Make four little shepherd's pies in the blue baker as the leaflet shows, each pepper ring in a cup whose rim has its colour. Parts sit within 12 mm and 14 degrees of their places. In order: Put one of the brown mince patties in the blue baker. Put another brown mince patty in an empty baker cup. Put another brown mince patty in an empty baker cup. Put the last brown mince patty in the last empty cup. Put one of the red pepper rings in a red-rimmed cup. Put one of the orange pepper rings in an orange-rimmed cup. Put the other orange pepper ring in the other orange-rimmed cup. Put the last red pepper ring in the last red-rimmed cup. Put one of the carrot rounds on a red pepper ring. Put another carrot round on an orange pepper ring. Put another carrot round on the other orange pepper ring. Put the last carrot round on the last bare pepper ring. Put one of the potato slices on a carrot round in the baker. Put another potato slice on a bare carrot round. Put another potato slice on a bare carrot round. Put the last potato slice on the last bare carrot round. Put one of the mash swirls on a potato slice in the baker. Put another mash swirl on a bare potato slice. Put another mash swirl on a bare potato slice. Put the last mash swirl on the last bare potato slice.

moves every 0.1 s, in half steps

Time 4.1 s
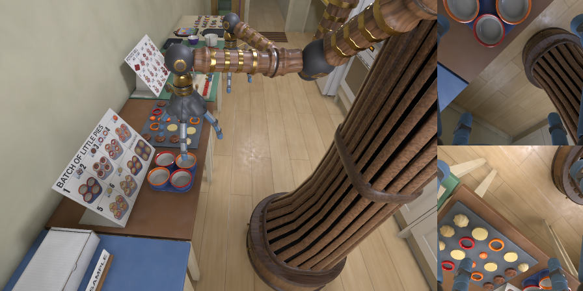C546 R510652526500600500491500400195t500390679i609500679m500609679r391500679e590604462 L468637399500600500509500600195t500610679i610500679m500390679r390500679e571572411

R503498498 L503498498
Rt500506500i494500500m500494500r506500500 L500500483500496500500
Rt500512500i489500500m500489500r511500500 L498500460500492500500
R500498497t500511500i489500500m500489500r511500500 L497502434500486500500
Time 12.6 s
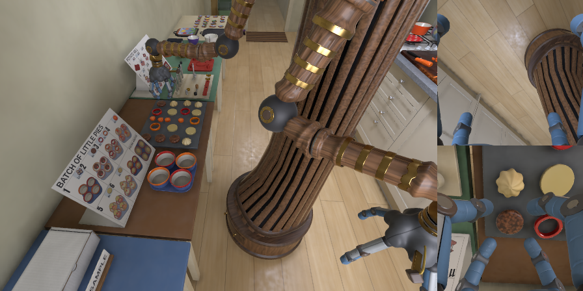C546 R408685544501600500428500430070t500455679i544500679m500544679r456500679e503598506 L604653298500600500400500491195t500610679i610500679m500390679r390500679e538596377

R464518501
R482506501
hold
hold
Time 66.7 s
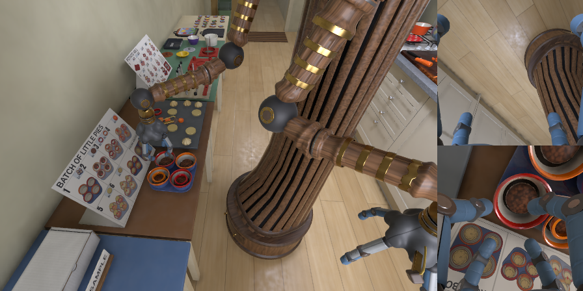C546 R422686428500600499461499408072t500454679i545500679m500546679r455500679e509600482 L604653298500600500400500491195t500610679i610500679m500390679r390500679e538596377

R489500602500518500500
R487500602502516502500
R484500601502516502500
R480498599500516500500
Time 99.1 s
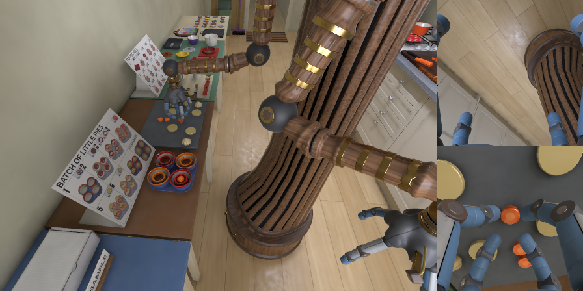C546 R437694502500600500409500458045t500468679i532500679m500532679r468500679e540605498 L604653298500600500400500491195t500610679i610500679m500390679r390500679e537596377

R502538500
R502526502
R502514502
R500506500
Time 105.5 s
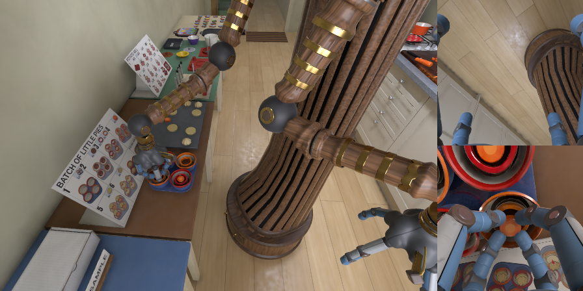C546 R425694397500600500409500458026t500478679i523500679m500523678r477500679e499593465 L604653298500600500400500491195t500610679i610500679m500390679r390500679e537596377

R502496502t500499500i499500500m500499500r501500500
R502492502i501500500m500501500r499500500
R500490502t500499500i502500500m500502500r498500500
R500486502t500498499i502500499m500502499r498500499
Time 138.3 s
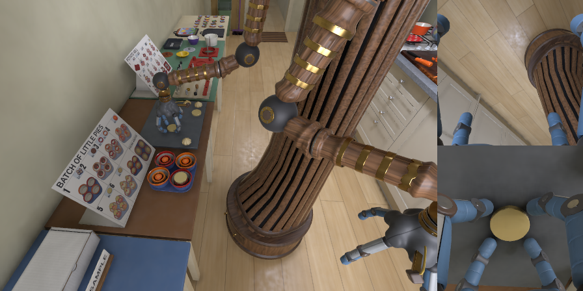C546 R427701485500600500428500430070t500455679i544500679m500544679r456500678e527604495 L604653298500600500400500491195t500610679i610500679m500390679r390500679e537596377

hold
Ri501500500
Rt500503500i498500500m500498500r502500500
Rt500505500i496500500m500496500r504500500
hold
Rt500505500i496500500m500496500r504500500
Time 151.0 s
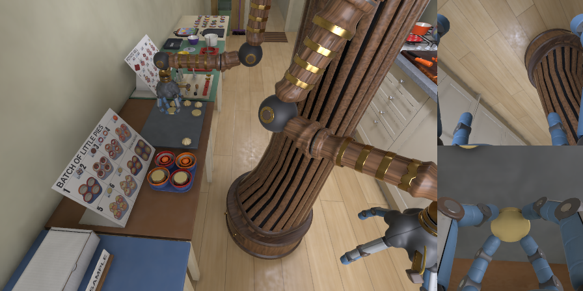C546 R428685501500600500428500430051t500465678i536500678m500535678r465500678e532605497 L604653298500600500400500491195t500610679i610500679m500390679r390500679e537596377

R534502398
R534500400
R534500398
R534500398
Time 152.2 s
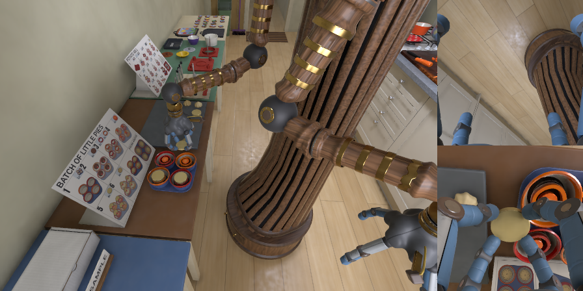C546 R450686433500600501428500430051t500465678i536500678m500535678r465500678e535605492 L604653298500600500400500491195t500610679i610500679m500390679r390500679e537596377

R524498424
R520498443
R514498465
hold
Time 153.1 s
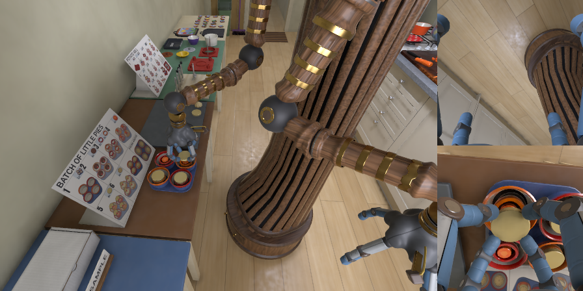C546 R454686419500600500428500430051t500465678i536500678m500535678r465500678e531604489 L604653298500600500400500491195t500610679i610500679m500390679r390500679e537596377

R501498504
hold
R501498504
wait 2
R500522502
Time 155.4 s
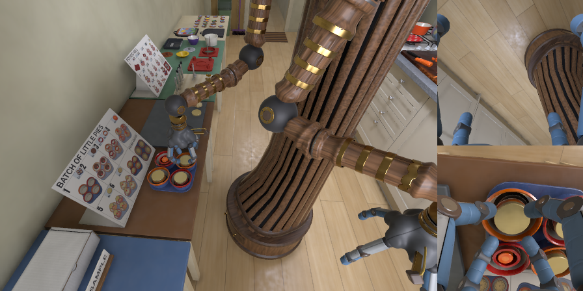C546 R454689420500600500428500430060t500460679i540500679m500540678r460500678e532604489 L604653298500600500400500491195t500610679i610500679m500390679r390500679e537596377

R505478560
R506492588
R507498604t500499500m500501500
R506500609
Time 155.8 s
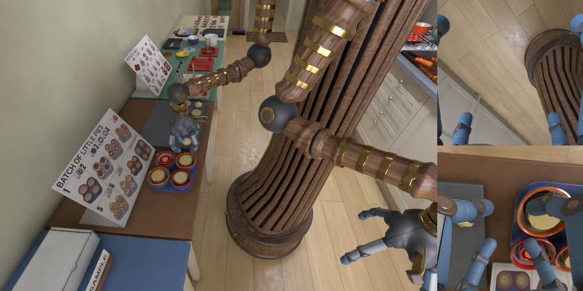C546 R455686437500600499429500430069t500456679i544500679m500544679r456500678e542605494 L604653298500600500400500491195t500610679i610500679m500390679r390500679e537596377

R507502611e551496513
R507500611
R506500609
R506500609
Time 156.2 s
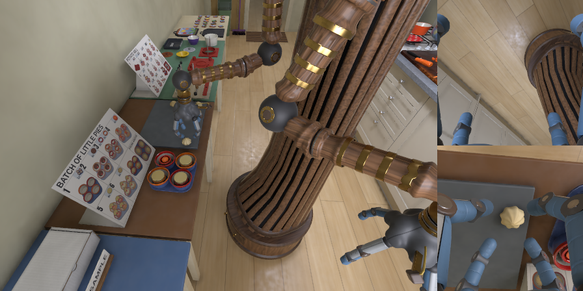C546 R456686461500600499429499430069t500455679i544500679m500544679r456500678e553604497 L604653298500600500400500491195t500610679i610500679m500390679r390500679e537596377

R506500609
R506500609
R506500609
R506500609
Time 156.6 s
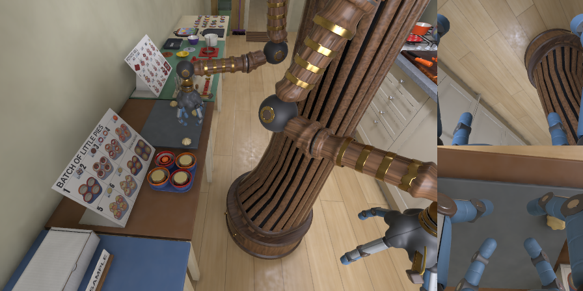C546 R457686485500600499429499430069t500455679i544500679m500544679r456500678e560603499 L604653298500600500400500491195t500610679i610500679m500390679r390500679e537596377

R506502609
R506508607
R507512600
R505512593
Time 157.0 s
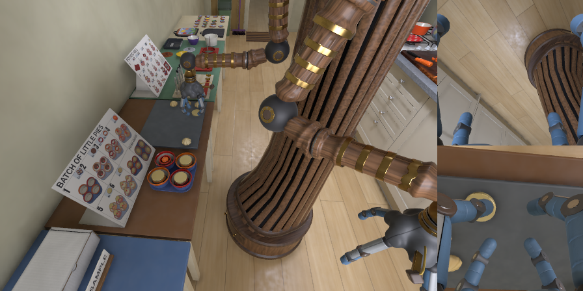C546 R458687508500600499429499430069t500455679i544500679m500544679r456500678e561603500 L604653298500600500400500491195t500610679i610500679m500390679r390500679e537596377

R505514572
R506512552
R503504528
R501500508
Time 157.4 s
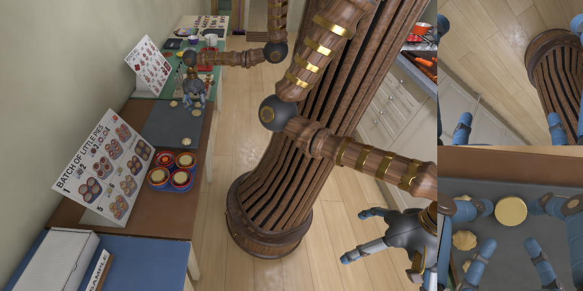C546 R459690520500600499428500430069t500455679i544500679m500544679r456500678e560603500 L603653298500600500400500491195t500610679i610500679m500390679r390500679e537596377

hold
hold
hold
hold
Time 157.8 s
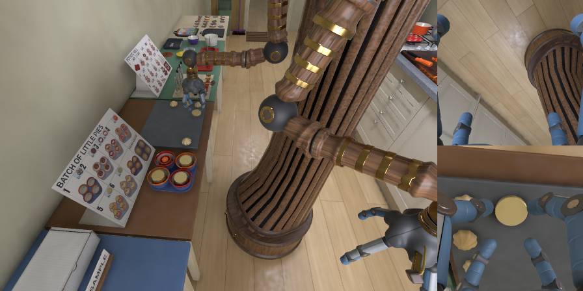C546 R459690520500600500428500430069t500455679i544500679m500544679r456500678e560603500 L604653298500600500400500491195t500610679i610500679m500390679r390500679e537596377

hold
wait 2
R502520498
R501542496
R502546498
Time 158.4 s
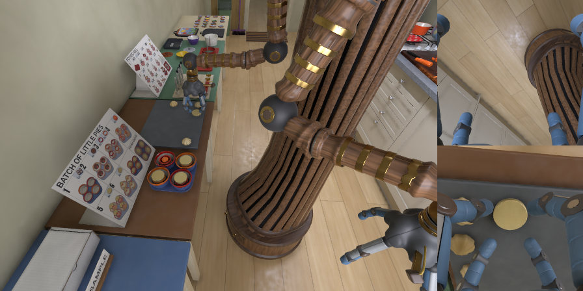C546 R459694520500600500428500430069t500455679i544500679m500544679r456500678e559603500 L604653298500600500400500491195t500610679i610500679m500390679r390500679e537596377

R502538500
R502526502
R502516502
hold
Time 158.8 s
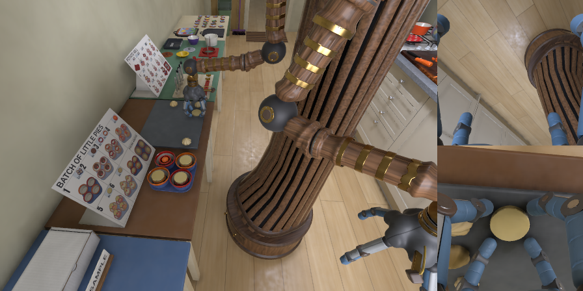C546 R459701520500600500428500430069t500455679i544500679m500544679r456500678e557603500 L603653298500600500400500491195t500610679i610500679m500390679r390500679e537596377

hold
hold
R502504502t500502500i498500500m500498500r501500500
Rt500504500i496500500m500496500r504500500
hold
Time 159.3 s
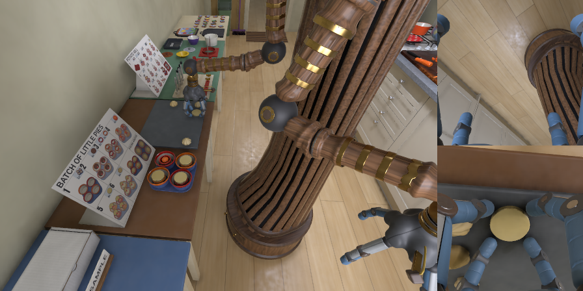C546 R459701520500600500428500430065t500457679i542500678m500542678r458500678e557603500 L604653298500600500400500491195t500610679i610500679m500390679r390500679e537596377

Rt500504500i496500500m500496500
Rt500504500i496500500m500496500r504500500
Rt500504500i496500500
Rt500504501i496500501m500496501r504500501
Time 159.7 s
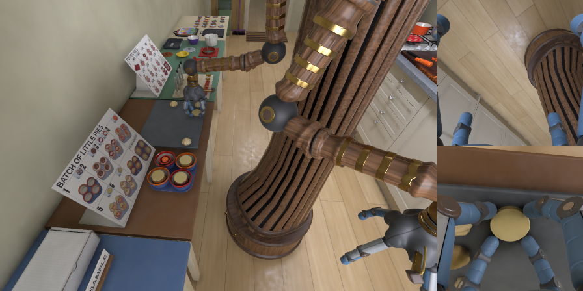C546 R459701520500600500428500430057t500462679i538500678m500538678r462500678e557603500 L604653298500600500400500491195t500610679i610500679m500390679r390500679e537596377

Rt500504501i496500501m500496501r504500501
Rt500505500i496500500m500496500r504500500
Rt500503500i498500500m500495500r506500500
Rt500503498i496500498m500496498r504500498
Rt500506497i491500496m500492496r508500496
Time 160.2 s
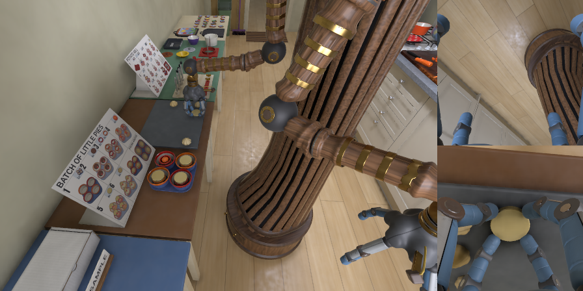C546 R459701520500600500428500430052t500464679i536500679m500535679r465500679e557603500 L604653298500600500400500491195t500610679i610500679m500390679r390500679e537596377

R502504502
R502492502i492500497m500493497r507500497
R502478500
R502458500
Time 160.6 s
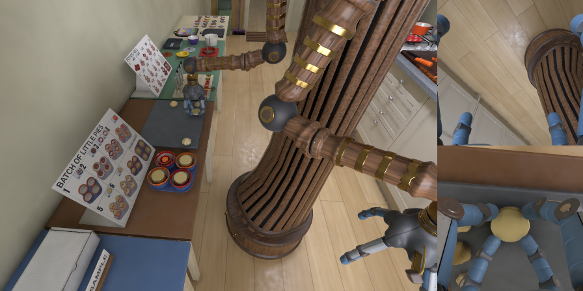C546 R459698520500600500428500430051t500465679i535500678m500535678r465500678e558603500 L603653298500600500400500491195t500610679i610500679m500390679r390500679e537596377

R501440496
R493438473
R483446444
R475468419
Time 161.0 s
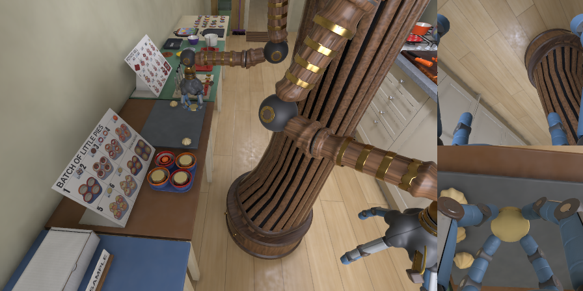C546 R457685511500600500428500430051t500465679i535500678m500535678r465500678e560603500 L604653298500600500400500491195t500610679i610500679m500390679r390500679e537596377

R470490408
R470500404
R472502404
R472500404
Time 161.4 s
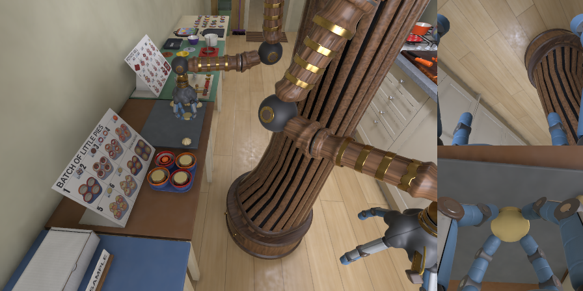C546 R449685489500600500428500430051t500465679i535500678m500535678r465500678e554604499 L603653298500600500400500491195t500610679i610500679m500390679r390500679e537596377

R472500406
R472500406
R472500404
R470498404
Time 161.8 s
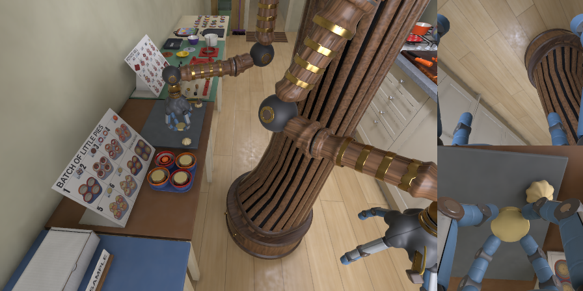C546 R443686468500600501428501430051t500465679i535500678m500535678r465500678e544605497 L604653298500600500400500491195t500610679i610500679m500390679r390500679e537596377

R470498406
R472500406
R472500406
R472498406
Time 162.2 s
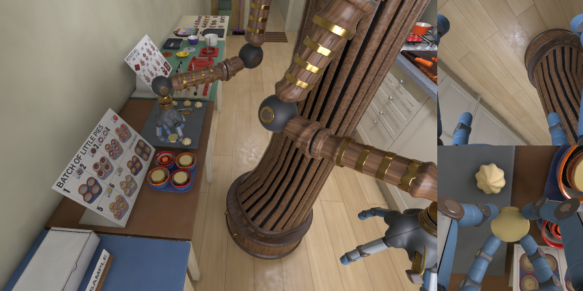C546 R436686446500600501428501430051t500465679i535500678m500535678r465500678e531604492 L604653298500600500400500491195t500610679i610500679m500390679r390500679e537596377

R470498406
R473498411
R477498419
R482498436
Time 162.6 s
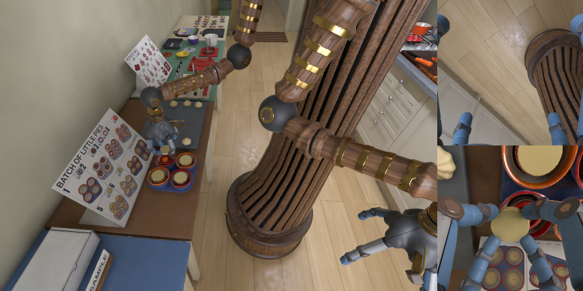C546 R430686427500600501428501430051t500465679i535500678m500535678r465500678e517602485 L603653298500600500400500491195t500610679i610500679m500390679r390500679e537596377

R488498456
R494498479
hold
hold
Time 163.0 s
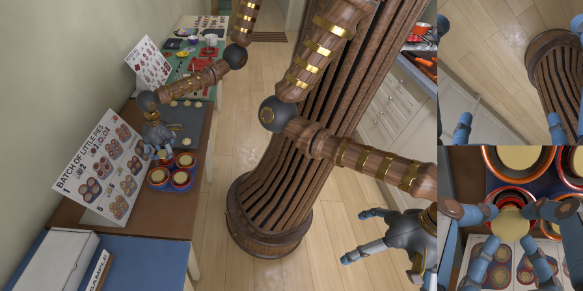C546 R429686422500600500428500430051t500465679i535500678m500535678r465500678e513601482 L604653298500600500400500491195t500610679i610500679m500390679r390500679e537596377

hold
hold
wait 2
R501498504
hold
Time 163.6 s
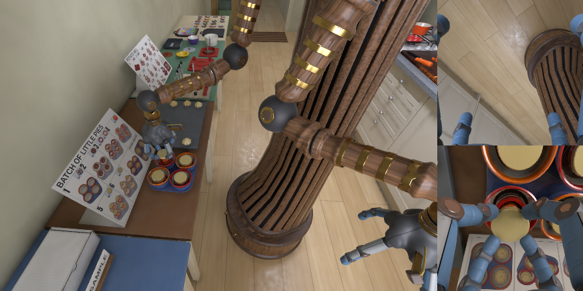C546 R429686422500600500428500430051t500465679i535500678m500535678r465500678e513601482 L604653298500600500400500491195t500610679i610500679m500390679r390500679e537596377

hold
hold
R500522502
R502540500
R502536500
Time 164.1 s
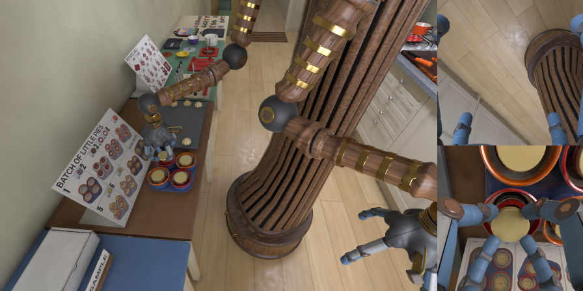C546 R429690422500600500428500430051t500465679i535500678m500535678r465500678e512600481 L604653298500600500400500491195t500610679i610500679m500390679r390500679e537596377

R500522502
hold
hold
hold
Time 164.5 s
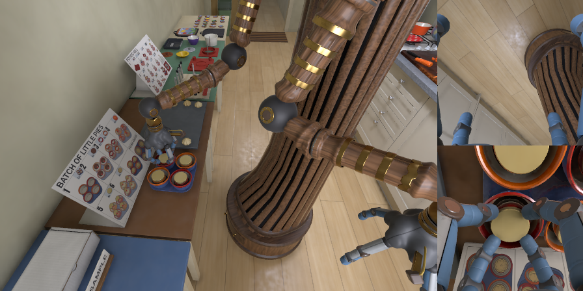C546 R429693422500600500428500430051t500465679i535500678m500535678r465500678e512600481 L604653298500600500400500491195t500610679i610500679m500390679r390500679e537596377

hold
Rt500504498i494500498m499495498r505500498
R500496502t500501500i498500500m500498500r502500500
R502494502t500499500i501500500m500501500r499500500
R502490502t500499500i501500500m500501500r499500500
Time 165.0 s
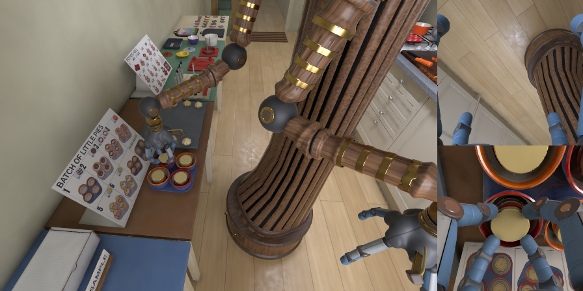C546 R429693422500600500428500430053t500463679i536500679m500536679r464500679e512600481 L604653298500600500400500491195t500610679i610500679m500390679r390500679e537596377

R502486502t500498500i502500500m500502500r498500500
R503482506t500498500i502500500m500502500r498500500
R509474515t500494500i506500500m500506500r494500500
R515468528t500494500i507500500m500507500r493500500
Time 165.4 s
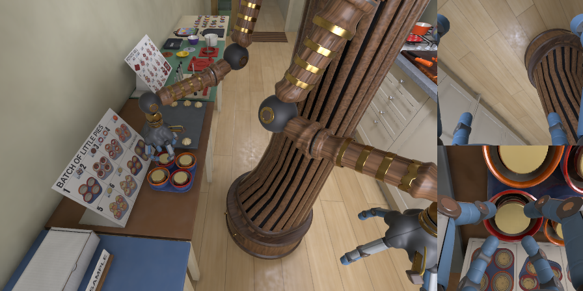C546 R430688424500600500428500430061t500459679i540500679m500540679r460500679e514601482 L604653298500600500400500491195t500610679i610500679m500390679r390500679e537596377

R530476551t500495500
R544492573
R555502587m500502500r498500500
R556508593
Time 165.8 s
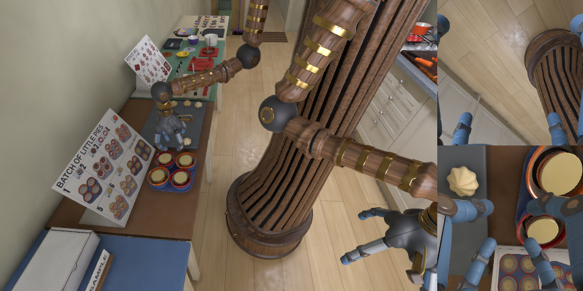C546 R439686440500600499429499430069t500456679i544500679m500544679r456500679e528604490 L604653298500600500400500491195t500610679i610500679m500390679r390500679e538596377

R554512590
R549516578
R538516562
R527512544
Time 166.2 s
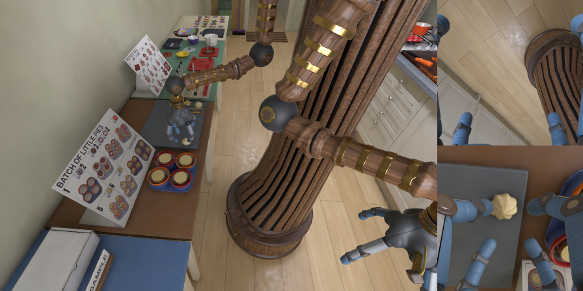C546 R449689455500600499428499430070t500456679i545500679m500545679r455500679e543605496 L604653298500600500400500491195t500610679i610500679m500390679r390500679e537596377

R513506526
hold
hold
hold
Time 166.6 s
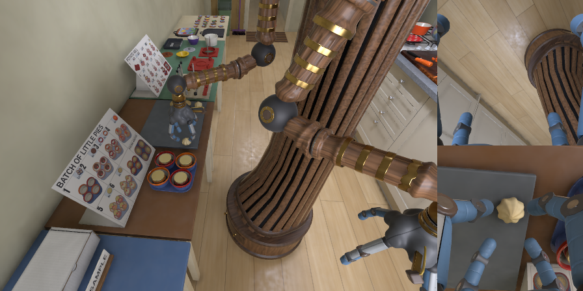C546 R450690457500600500428500430070t500456679i545500679m500545679r455500679e545605497 L603653298500600500400500491195t500610679i610500679m500390679r390500679e537596377

R504520499
R504540499
R502544500
R502538500
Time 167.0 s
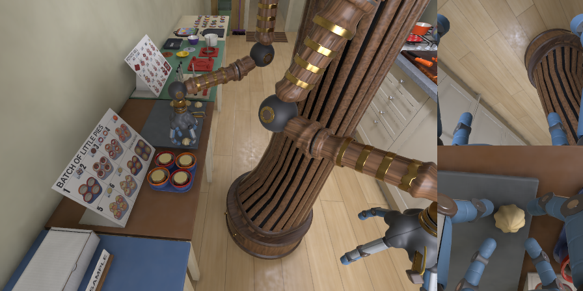C546 R450698457500600500428500430070t500456679i545500679m500545679r455500679e544605496 L604653298500600500400500491195t500610679i610500679m500390679r390500679e537596377

R502528502
R502516502
R502506502
hold
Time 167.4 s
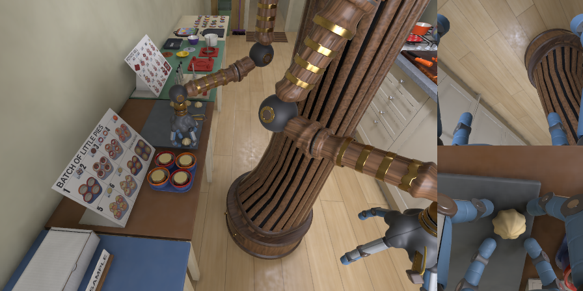C546 R450701457500600500428500430069t500456679i544500679m500545679r455500679e543605496 L604653298500600500400500491195t500610679i610500679m500390679r390500679e537596377

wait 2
Rt500505500i495500500m500496500r505500500
hold
Rt500505500m500496500
Rt500505500i495500500m500496500r504500500
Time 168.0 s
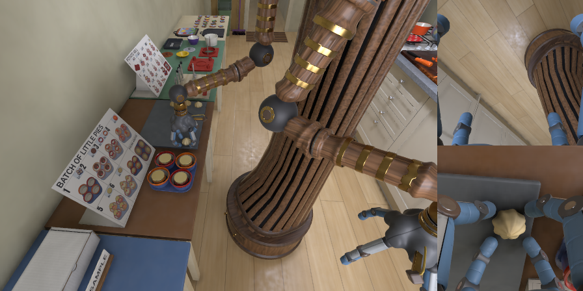C546 R450701457500600500428500430062t500460679i540500679m500541679r459500679e543605496 L604653298500600500400500491195t500610679i610500679m500390679r390500679e537596377

R500504502500500500500t500505500i496500500m500496500r504500500
Rt500505500i496500500m500496500r504500500
Rt500505500i496500500m500496500r504500500
R503504504t500505500i496500500m500496500r504500500
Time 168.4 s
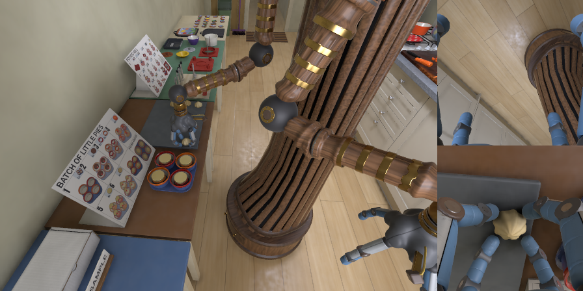C546 R450701457500600500428500430052t500466679i536500679m500537678r463500679e543605496 L604653298500600500400500491195t500610679i610500679m500390679r390500679e537596377

Rt500505500i496500500m500496500r504500500
Rt500505500i496500500m500496500r504500500
Rt500499500i496500500m500501500r504500500
Rt500499500i501500500r505500500
Rt500503499i496500499m500496499r503500499
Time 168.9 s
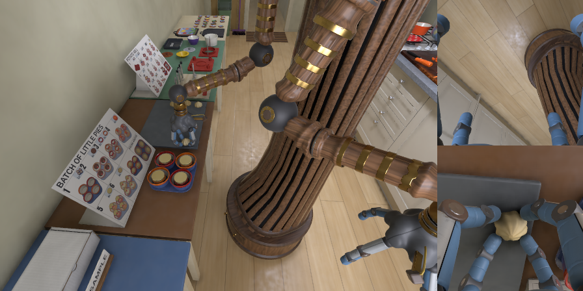C546 R450701457500600500428500430048t500468679i533500679m500536679r468500679e543605496 L604653298500600500400500491195t500610679i610500679m500390679r390500679e537596377

R502504502t500506498i494500498m500493498r505501498
R502498502
R502488502r505500497
R500466502
R502444502i494500497
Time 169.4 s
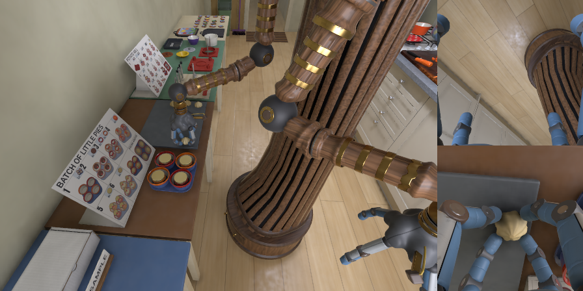C546 R450697457500600500428500430044t500470679i533500679m500534678r469500678e544605496 L603653298500600500400500491195t500610679i610500679m500390679r390500679e537596377

R502426498
R502412489
R502424465
R501456429
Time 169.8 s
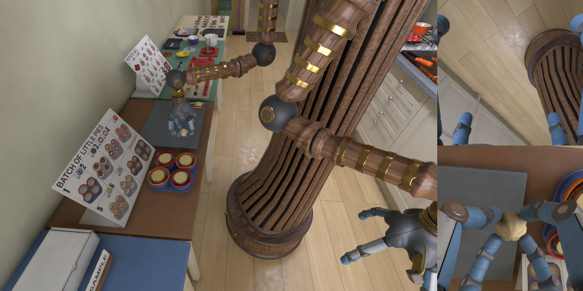C546 R450681453500600500428500430043t500471678i532500678m500534678r469500678e545605496 L604653298500600500400500491195t500610679i610500679m500390679r390500679e537596377

R500482404
R501496398
R501500396
R503500398
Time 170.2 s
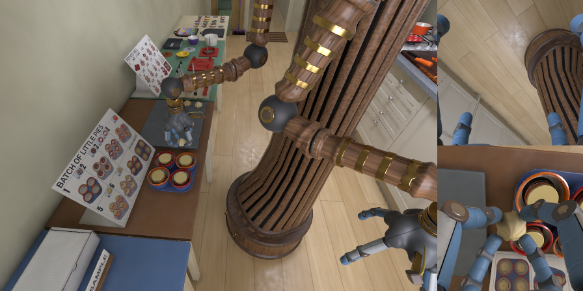C546 R450679431500600501428501430043t500471678i532500678m500533678r469500678e535605491 L603653298500600500400500491195t500610679i610500679m500390679r390500679e537596377

R503500400
R503500400
R502498402
R501498408
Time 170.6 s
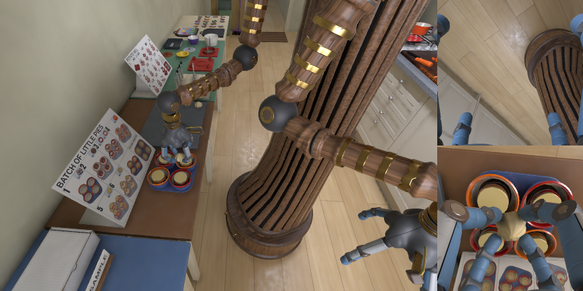C546 R451679408500600501428501430043t500471678i532500678m500533678r469500678e522603483 L604653298500600500400500491195t500610679i610500679m500390679r390500679e537596377

R502500422
R503500440m500495498r504500499
R502498465
R502496487
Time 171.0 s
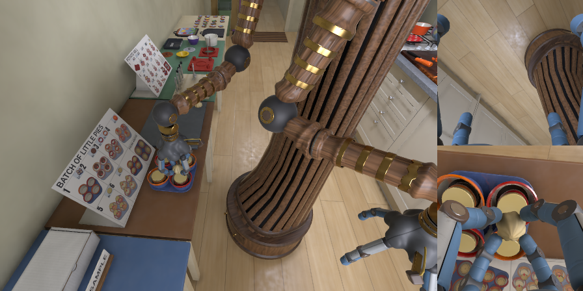C546 R451679395500600501428501430042t500471678i532500678m500533678r469500678e515600476 L604653298500600500400500491195t500610679i610500679m500390679r390500679e537596377

hold
hold
hold
R505520503
